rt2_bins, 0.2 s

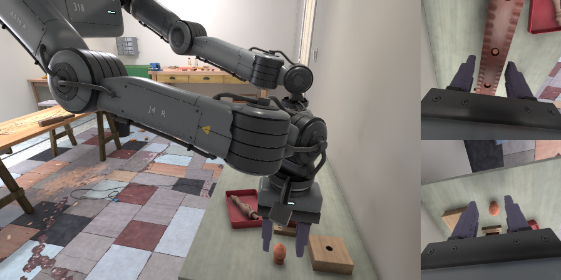R 608 -309 780, 0 0 -100, -100 0 0, 46. L 630 5 817, 0 0 -100, -100 0 0, 52. Base. Camera 570 -662 1123, -23 90 -38, 97 24 -3

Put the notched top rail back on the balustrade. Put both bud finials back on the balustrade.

0 128 128 128 128 128 128 130 128 128 128 128 128 128 104 128 128 128
